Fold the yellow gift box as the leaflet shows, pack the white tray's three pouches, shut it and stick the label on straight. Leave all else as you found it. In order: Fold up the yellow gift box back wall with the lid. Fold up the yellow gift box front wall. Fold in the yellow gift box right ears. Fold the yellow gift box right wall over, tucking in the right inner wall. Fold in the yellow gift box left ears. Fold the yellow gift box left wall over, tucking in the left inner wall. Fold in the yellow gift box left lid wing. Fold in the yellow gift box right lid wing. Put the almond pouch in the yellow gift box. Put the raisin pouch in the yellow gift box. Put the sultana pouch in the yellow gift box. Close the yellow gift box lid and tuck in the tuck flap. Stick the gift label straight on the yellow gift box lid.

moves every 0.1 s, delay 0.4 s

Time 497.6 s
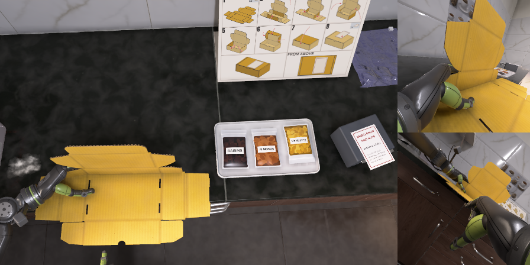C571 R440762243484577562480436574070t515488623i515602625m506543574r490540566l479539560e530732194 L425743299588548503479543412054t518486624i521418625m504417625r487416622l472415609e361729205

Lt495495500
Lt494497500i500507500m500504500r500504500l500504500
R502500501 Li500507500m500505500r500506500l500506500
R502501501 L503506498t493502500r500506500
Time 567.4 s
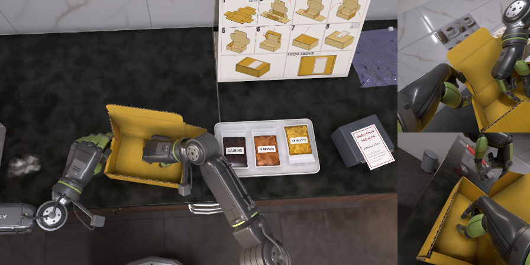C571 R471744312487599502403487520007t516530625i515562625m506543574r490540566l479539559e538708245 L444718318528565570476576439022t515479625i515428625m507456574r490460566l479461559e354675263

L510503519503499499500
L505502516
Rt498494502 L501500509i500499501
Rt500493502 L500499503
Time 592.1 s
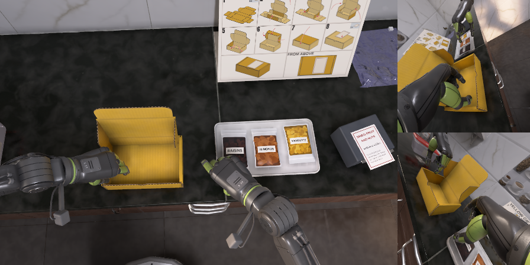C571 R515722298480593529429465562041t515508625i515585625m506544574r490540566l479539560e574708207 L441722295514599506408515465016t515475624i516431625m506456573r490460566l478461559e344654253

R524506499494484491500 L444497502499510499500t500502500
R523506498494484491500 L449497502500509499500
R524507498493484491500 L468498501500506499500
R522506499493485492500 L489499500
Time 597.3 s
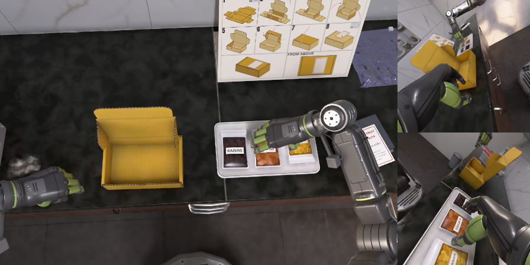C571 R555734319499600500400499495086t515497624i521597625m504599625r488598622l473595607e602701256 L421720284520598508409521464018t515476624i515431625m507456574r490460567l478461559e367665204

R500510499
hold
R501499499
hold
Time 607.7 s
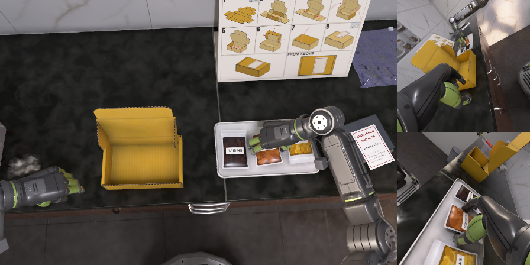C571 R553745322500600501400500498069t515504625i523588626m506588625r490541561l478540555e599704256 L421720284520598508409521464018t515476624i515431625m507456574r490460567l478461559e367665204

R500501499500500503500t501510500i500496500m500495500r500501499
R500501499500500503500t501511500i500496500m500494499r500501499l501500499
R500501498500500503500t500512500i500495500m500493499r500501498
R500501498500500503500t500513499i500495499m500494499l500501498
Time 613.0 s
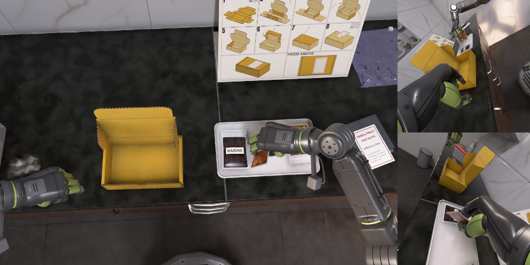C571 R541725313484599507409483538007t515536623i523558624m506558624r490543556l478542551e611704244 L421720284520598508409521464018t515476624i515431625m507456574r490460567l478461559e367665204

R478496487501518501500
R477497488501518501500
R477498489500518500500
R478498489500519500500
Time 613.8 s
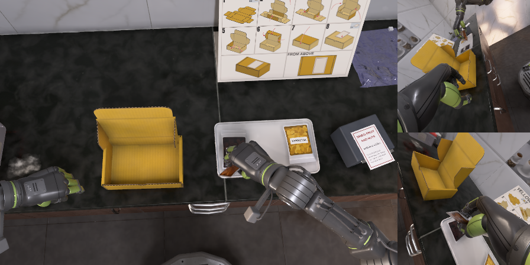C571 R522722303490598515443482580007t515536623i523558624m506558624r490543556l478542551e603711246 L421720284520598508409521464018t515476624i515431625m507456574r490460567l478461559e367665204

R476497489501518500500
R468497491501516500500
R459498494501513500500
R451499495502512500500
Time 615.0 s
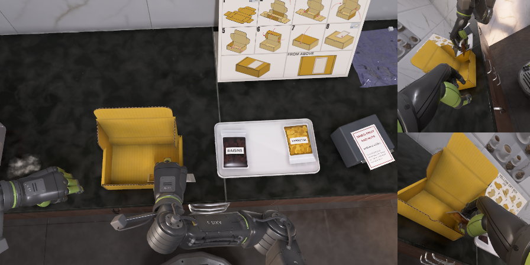C571 R475722298500597526499474597007t515536623i523558624m506558624r490543556l478542551e541716263 L421720284520598508409521464018t515476624i515431625m507456574r490460567l478461559e367665204

R501544516e506490507
R503535506e504495504
R503520501e501498502
R502508499
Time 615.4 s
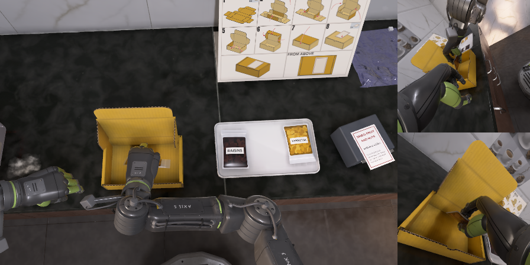C571 R463729313503595531505469595007t515536623i523558624m506558624r490543556l478542551e537705270 L421720284520598508409521464018t515476624i515431625m507456574r490460567l478461559e367665205

hold
hold
hold
R502503499498500500500t501508498i499497500m500496499
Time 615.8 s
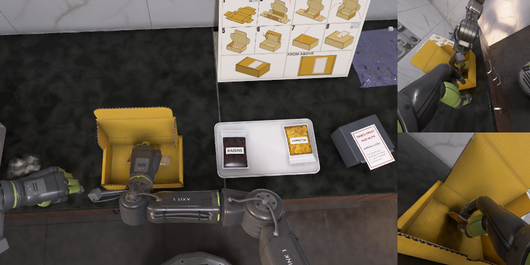C571 R463742315502595531505469595007t515535624i523558624m506558624r490543556l478542551e538704271 L421720284520598508409521464018t515476624i515431625m507456574r490460567l478461559e367665204

R502503498496500500500t500503500i500499500m500499500
R502503498495500500500t500499500i500501500m500501500e500497501
R502503497495499500500t500497500i500503500m500503500e501494503
R502503497495499500500t500495500i500505500m500505500
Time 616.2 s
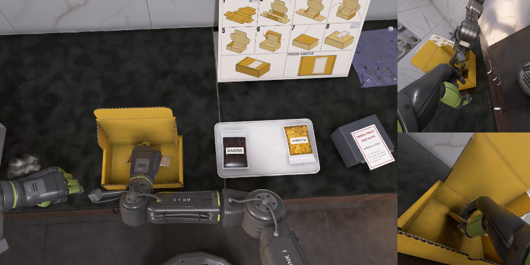C571 R463742315501595531505469595007t515535624i523558624m506558624r490543556l478542551e538704271 L421720284520598508409521464018t515476624i515431625m507456574r490460567l478461559e367665205

R502501496496499500500t500483500i501517500m500518501r500498504l501498503e501494503
R502499497496499500500t500468499i501527500m500530500r500499504l501497505
R502498497496499500500t500471499i500529499m500529500r500498507l501498506
R502499497497500500500t500485500i499516500m500515500
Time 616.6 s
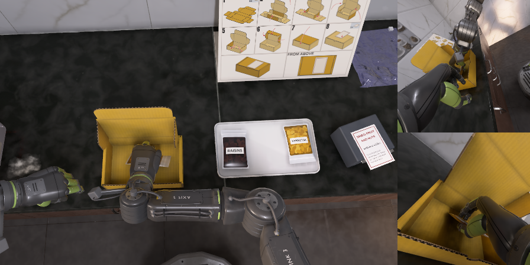C571 R463742315501596526505474596014t515532624i523561625m506561624r490543556l478542551e539702272 L421720284520598508409521464018t515476624i515431625m507456574r490460567l478461559e367665205

R502500498497500500500t501495500i499505500r500500503l500500504
R501500498497499500500t500499500r500500502l500500502
R501500498497499500500i500499500r500500502l500500502
R501499497
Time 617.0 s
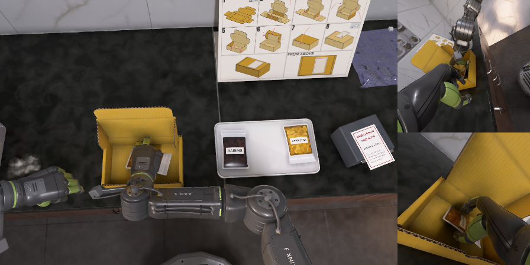C571 R463743313501598521504479598072t515503624i524590625m506590625r490541562l478539556e539700273 L421720284520598508409521464018t515476624i515431625m507456574r490460567l478461559e367665204

R501499497498499500500t499500500m500499500r500500502l501500501
R501499497497499501500t500501500
R502499497497500501500
R502499497498500500500
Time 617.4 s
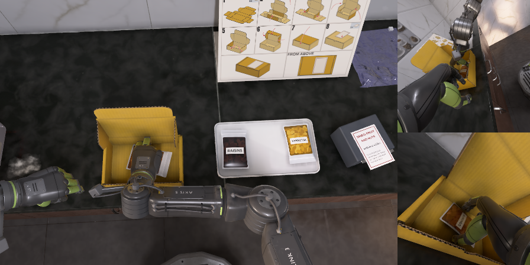C571 R463743313501599516503484599075t515502624i523591625m507592625r490541565l478539559e539700273 L421720284520598508409521464018t515476624i515431625m507456574r490460567l478461559e367665204

R501499498498499500500
R501499498497499500500
R501499497497499500500
R501499497498499500500
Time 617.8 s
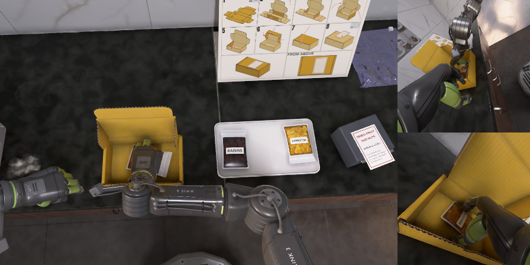C571 R464743311500599512502488599074t515502624i523591625m506591625r490541566l479539560e540701273 L421720284520598508409521464018t515476624i515431625m507456574r490460567l478461559e367665204

R501499498498500500500
R501499498
hold
hold
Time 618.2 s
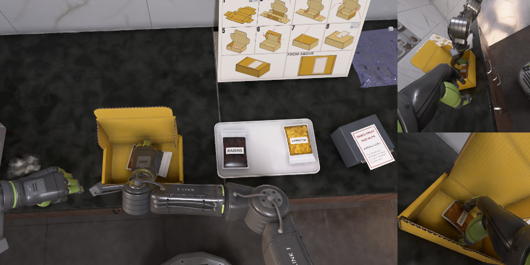C571 R463743310500600509501491600074t515502624i523591625m506591625r490541566l479539560e540701273 L421720284520598508409521464018t515476624i515431625m507456574r490460567l478461559e367665204

hold
R502484499498499500500 L488498504
R503469498496498500500 L478498509
R503463498495497500500e502480509 L484499506
R504465494495497500500 L495500501
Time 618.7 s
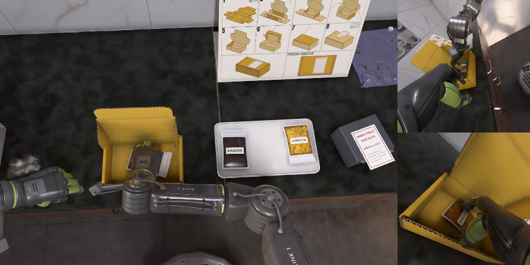C571 R464743310501600507501493600074t515502624i523591625m507591625r490541566l479539560e540701273 L421720284520598508409521464018t515476624i515431625m507456574r490460567l478461559e367665204

R509471478
R516478462e513487506
R531487464500497500500e531477510
R544494476500494500500e547472510
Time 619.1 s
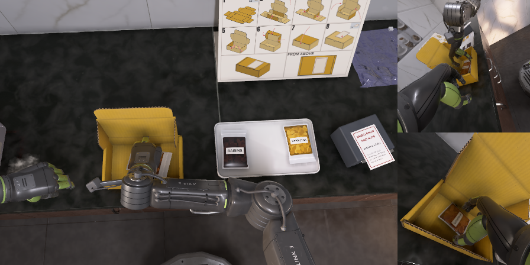C571 R464731309500600502498498600074t515502624i523591625m507591625r490541566l479539560e541694276 L414720286520598508409522464018t515476624i515431625m507456574r490460567l478461559e367666205

R547499488499491500500e552481504 L502499500
R543500495499487500500e552493497
R537500500499484499500e551497493
R534500503499482499500e549502488
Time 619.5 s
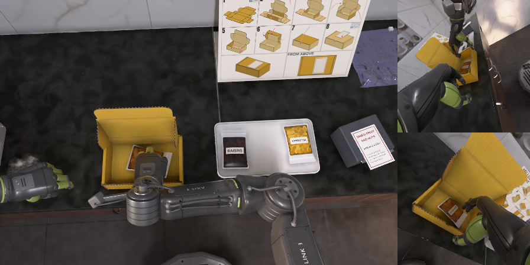C571 R474723296500600501494499600074t515502624i523591625m507591625r490541566l479539560e554686279 L414720286520598508409522464018t515476624i515431625m507456574r490460567l478461559e367665205

R533499505500482500500
R532500505500482501500t500498500i500502500m500503500
R529500506500481501500
R525501507500481500500m500502500
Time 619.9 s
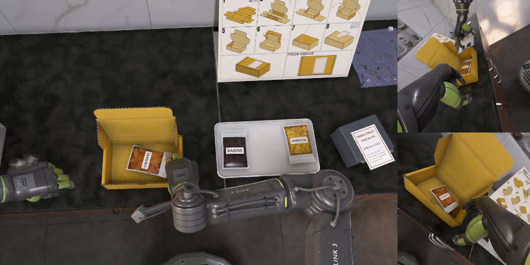C571 R493724295501600500470500595074t515502624i523591625m507591625r490541566l479539560e577684276 L414720287520598508409521464018t515476624i515431625m507456574r490460567l478461559e367665206

R521501508500482500500
R518501508500482500500
R518501509500482500500
R518501509500482501500
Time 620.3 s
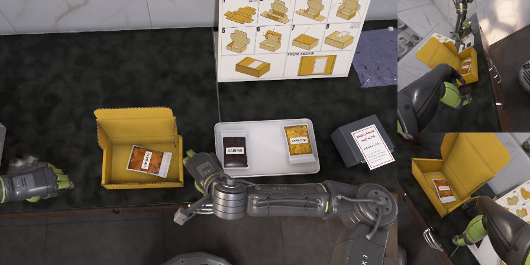C571 R505724298500600500444500583077t515501624i523593625m507593625r490541566l479539560e595683268 L415720286520598508409521464018t515476624i515431625m507456574r490460567l478461559e367665206

R518501509500482501500
R518502508500482500500
R517502508501481500500
R517502509501481500500t500503500i500499500m500499500
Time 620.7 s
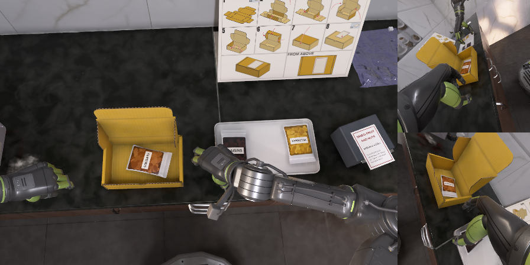C571 R513725302500600500424500565077t515501624i523593625m507593625r490541566l479539560e604681263 L414720286520598508409521464018t515476624i515431625m507456574r490460567l478461559e367665206

R516505512500482500500t500507500i500496500m500497500r500500499l500500499
R515508515500482500500t500502500i500499500m500499500r500499500l500499500
R514510517500481501500i500499500m500498500l500499500
R514510518501481501500l500500501
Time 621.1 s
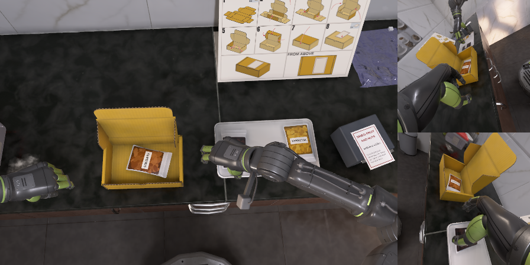C571 R520726306500600500409500541077t515501624i523593625m507593625r490541566l479539560e607680259 L414720286520598508409521464018t515476624i515431625m507456574r490460567l478461559e367665206

R514511517501481500500l500501500
R514510516501482500500
R509505509500489500500
R503501502
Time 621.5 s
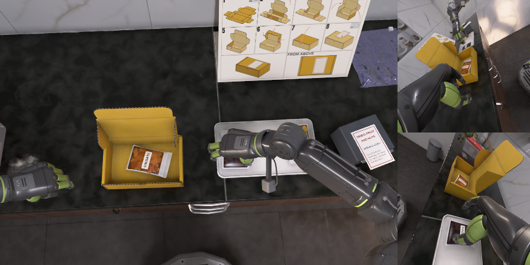C571 R525730312499600499402499518072t515504624i523591625m507591625r490540566l479538560e605683261 L414720287520598508409521464018t515476624i515431625m507456574r490460567l478461559e367665206

R501499499
R501499499501500500500
hold
R501502500t500497500i500502500m500502500
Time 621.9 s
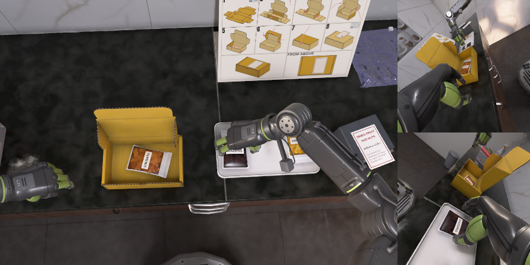C571 R530734318499600499400499498072t515503624i523591625m507591625r490540566l479539560e601685264 L414720287520598508409521464018t515476624i515431625m507456574r490460567l478461559e367665205

R503518504e497504501
R505532506
R504528504
R502515501t500506500i500494500m500495500
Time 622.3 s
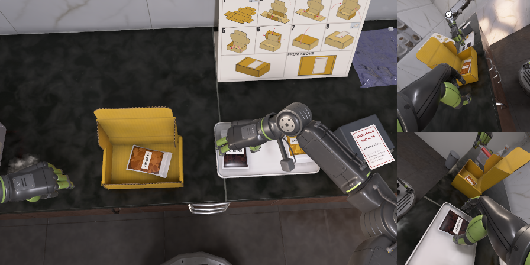C571 R530734318499600500400499498072t515503624i523591625m507591625r490540566l479539560e601685264 L414720286520598508409521464018t515476624i515431625m507456574r490460567l478461559e367665205

R501506500
Rt500507500i500499500m499500500
Rt500507500m500503500
R501502499t500507500
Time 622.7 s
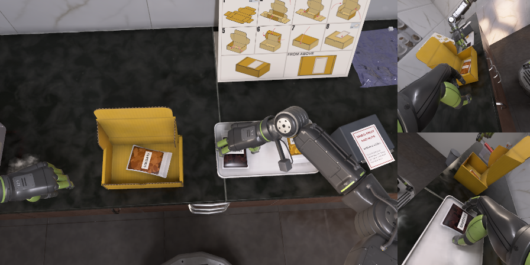C571 R531745320499600500400499498075t515501624i523592625m507592625r490540566l479539560e599689264 L414720287520598508409521464018t515476624i515431625m507456574r490460567l478461559e367665205

hold
Rt500507500
hold
Rt500507500
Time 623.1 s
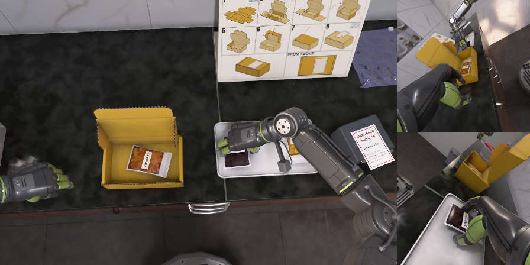C571 R531745320500600500400500498071t515505624i523590625m506591625r490540566l479539560e599689264 L414720286520598508409521464018t515476624i515431625m507456574r490460567l478461559e367665206

hold
R500501498500500501500i500497500m500498500
R500501498500500502500t501511500i500494500m500495500r500501498l500500498
R501500499500500503500t501516500i500491501m500492500r500500497
R501500499500500503500t501517499i500492500m500492499r500500497l501500497
R501501498499500503500t501514499i500492500m500493500r500500497
